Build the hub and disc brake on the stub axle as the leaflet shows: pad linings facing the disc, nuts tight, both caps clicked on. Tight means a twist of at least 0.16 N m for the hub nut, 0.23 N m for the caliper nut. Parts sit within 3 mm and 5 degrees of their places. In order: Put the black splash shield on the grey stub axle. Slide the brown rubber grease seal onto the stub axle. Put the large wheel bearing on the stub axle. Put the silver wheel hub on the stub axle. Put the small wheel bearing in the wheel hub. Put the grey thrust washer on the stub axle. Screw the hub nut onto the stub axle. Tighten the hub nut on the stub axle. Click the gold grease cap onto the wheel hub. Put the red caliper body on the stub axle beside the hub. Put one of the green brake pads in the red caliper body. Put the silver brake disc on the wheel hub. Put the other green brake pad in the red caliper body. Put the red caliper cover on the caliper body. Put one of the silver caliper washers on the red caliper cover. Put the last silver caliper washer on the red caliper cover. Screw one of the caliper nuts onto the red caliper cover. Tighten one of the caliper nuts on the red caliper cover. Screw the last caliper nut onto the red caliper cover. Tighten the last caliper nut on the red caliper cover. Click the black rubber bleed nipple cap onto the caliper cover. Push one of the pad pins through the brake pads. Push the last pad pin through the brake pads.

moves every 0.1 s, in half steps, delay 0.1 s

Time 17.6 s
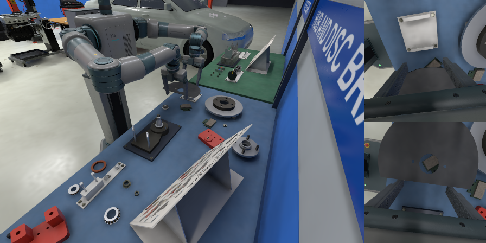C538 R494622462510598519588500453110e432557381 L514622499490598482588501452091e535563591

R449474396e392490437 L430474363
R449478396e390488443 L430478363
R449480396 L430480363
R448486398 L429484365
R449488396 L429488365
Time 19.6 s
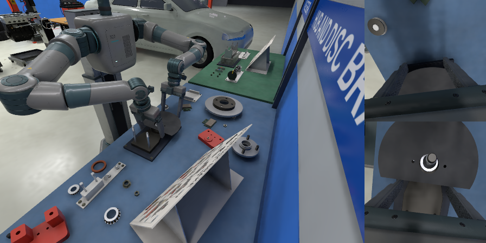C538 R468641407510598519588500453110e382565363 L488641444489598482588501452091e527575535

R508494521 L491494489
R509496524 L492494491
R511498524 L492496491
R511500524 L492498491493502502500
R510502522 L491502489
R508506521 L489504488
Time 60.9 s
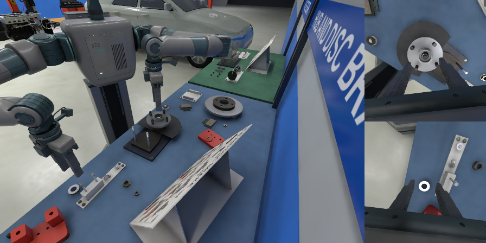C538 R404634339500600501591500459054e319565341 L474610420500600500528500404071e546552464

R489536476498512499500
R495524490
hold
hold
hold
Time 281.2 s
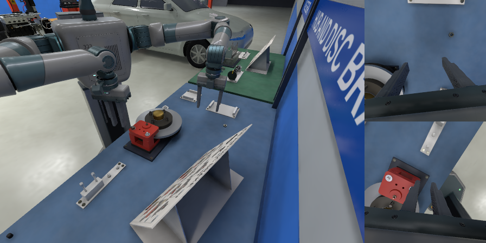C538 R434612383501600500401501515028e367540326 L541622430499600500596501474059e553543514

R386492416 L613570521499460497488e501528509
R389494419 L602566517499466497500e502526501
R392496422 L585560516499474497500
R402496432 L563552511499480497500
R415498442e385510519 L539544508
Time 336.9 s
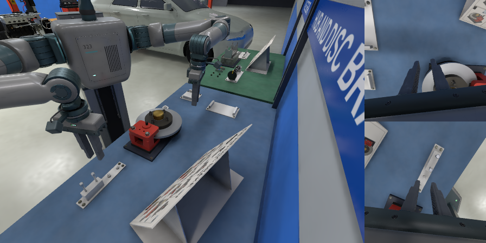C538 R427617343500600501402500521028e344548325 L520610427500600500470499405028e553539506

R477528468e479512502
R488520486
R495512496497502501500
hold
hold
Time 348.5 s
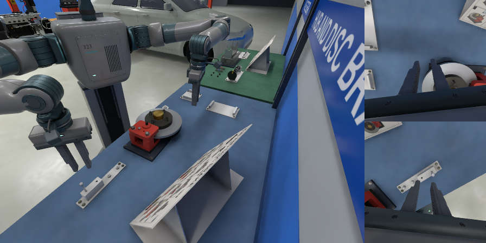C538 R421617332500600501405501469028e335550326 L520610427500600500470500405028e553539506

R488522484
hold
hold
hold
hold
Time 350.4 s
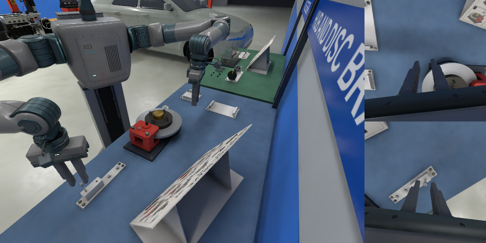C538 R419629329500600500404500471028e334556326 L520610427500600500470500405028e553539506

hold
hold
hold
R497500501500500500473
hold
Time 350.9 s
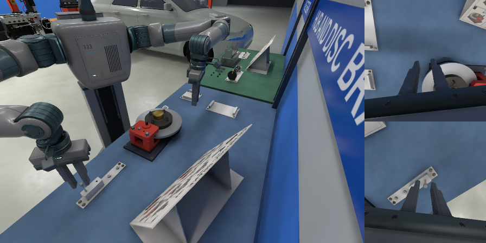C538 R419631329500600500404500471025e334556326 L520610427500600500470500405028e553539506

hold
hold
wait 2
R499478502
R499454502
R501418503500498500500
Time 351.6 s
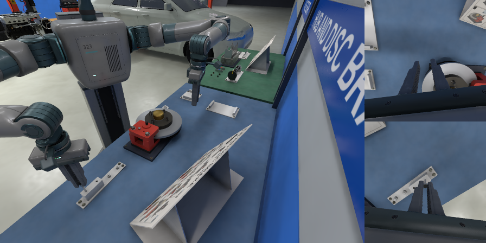C538 R419629329500600500404500471011e334555326 L520610427500600500470500405028e553539506

R502394507500494500500
R512378521500484500500e517442499
R523374539500476500500e536436499
R541384563500468500500e559438498
R555402584501464503500e576446497
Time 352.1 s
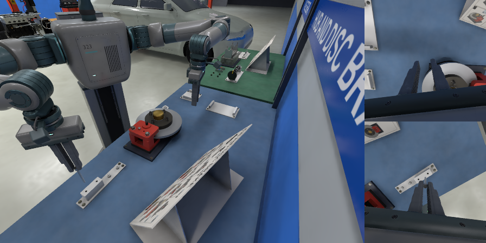C538 R423607333501600500408501461011e338545326 L519610427500600500470500405028e553539506

R566424603501460503500e593454498
R572444613502458501500
R576462618500456500500
R577474621500456500500
R581482624500456500500
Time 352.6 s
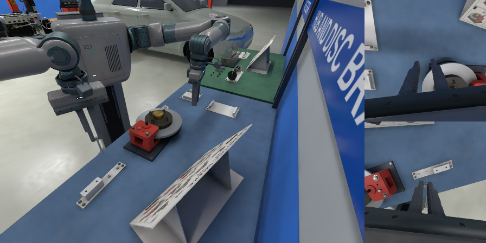C538 R437596354500600500422500437011e358537326 L520610427500600500470500405028e553539506

R581488624503456499500
R580492626503458499500
R578494625503460499500e630486534
R576496620501464498500
R570504610501470498500
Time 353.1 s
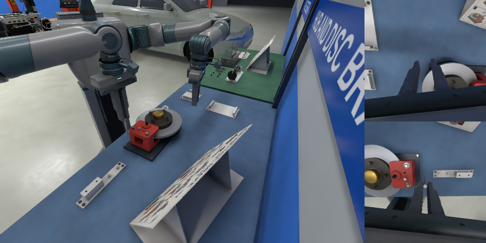C538 R453594378499600500443500418011e383534331 L520610427500600500470500405028e553539506

R557520587501478498500
R538536560501484498500
R519544533
R505542516
R500528506
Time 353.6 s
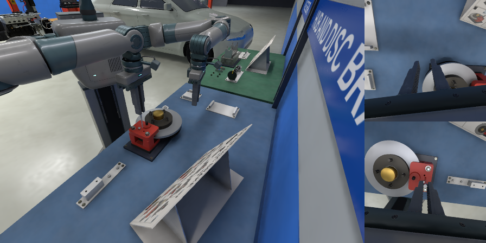C538 R462600390500600500452500412011e397537335 L520611427500600500470500405028e553539506

R497514503500500500500
hold
hold
hold
hold
hold
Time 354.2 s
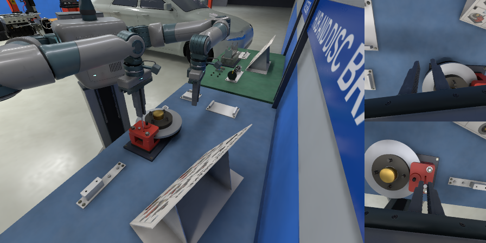C538 R462602390500600500452500412011e397538335 L520610427500600500470499405028e553539506

hold
R496498499
R494498498
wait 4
R497500501
R499502502
R499504504
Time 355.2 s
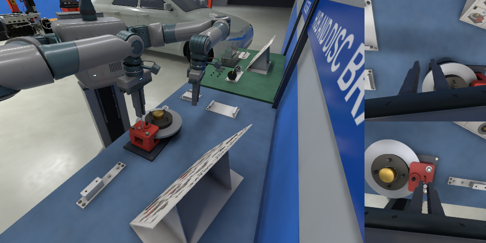C538 R461602390500600500452500412011e397538335 L520610427500600500470499405028e553539506

R499508502
R499510502
R497512501
R497512501
R496512501
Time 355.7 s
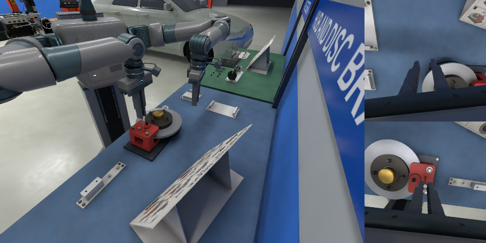C538 R462605390500600500452500412011e397539335 L520610427500600500470499405028e553539506

R497512501
R497512501
R497510501
hold
hold
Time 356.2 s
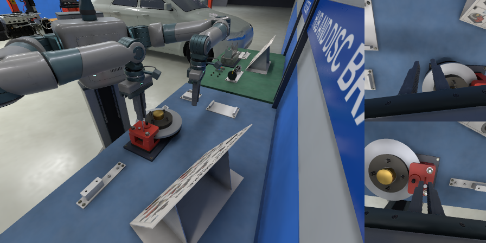C538 R462607390500600500452500412011e397541335 L520610427500600500470499405028e553539506

hold
hold
R496514499
R496530499
R496548499
R497556501
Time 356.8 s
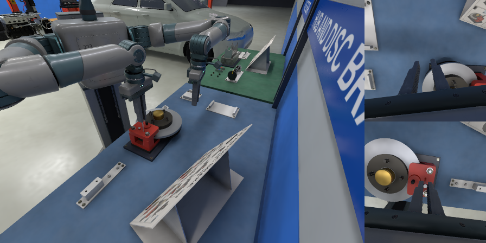C538 R462611390500600500452500412011e397543335 L520610427500600500470499405028e553539506

R497560501
R497558501
R497550501
R497538501
R497524501
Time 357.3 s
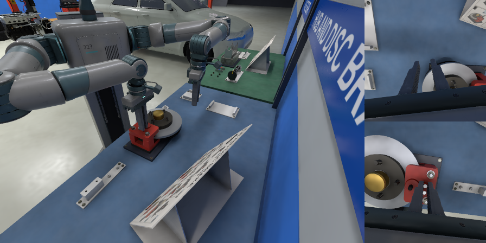C538 R462622390500600500452500412011e398551334 L520611427500600500470499405028e553539506

hold
hold
hold
R498498499
hold
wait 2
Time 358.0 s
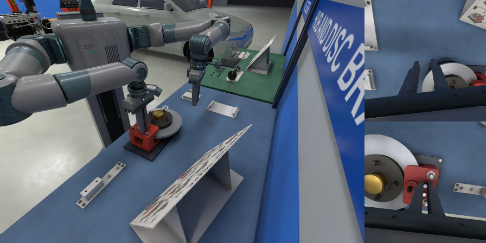C538 R462623390500600500452500412011e398551334 L520611427500600500470499405028e553539506

R497498501500500500515
R497498501500500500511
hold
hold
hold
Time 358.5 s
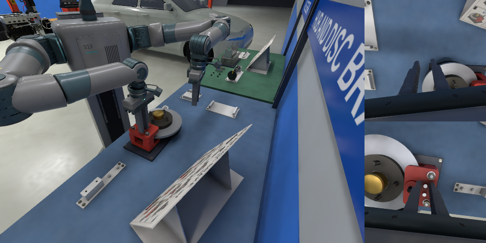C538 R462623390500600500452500412022e398551334 L520610427500600500470499405028e553539506

R494482498
R491462495
R476436484
R456418467500500500540
R434410450500500500540
R418408434500500500540
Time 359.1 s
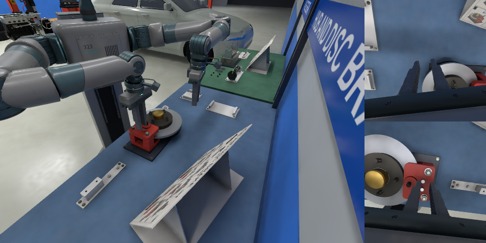C538 R458613387500600500452500412042e391545332 L520611427500600500470499405028e553539506

R409414428500500500533
R408420427
R414432433
R424442441
R439456454
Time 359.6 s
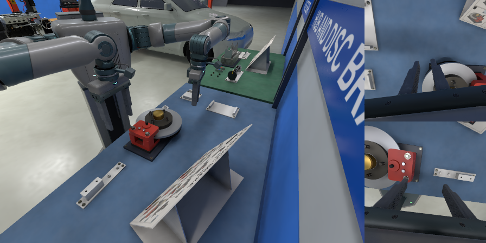C538 R442598374501600500452500412090e369537327 L520610427500600500470499405028e553539506

R454468465e443484495
R471480478
hold
hold
hold
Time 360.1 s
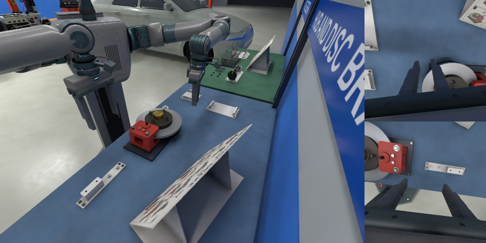C538 R434593368500600500452500412090e361535326 L520610427500600500470500405028e553539506

hold
hold
hold
hold
hold
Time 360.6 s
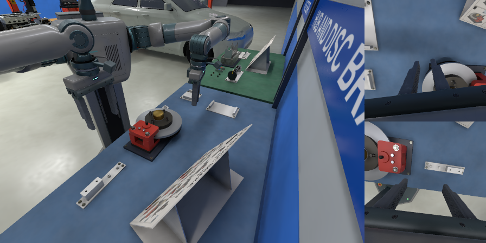C538 R434593368500600500452500412090e361535326 L520610427500600500470500405028e553539506

hold
hold
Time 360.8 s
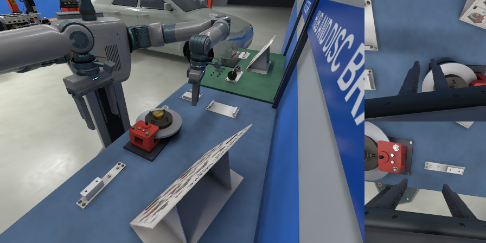C538 R434593368500600500452500412090e361535326 L520610427500600500470500405028e553539506

R497498501
done
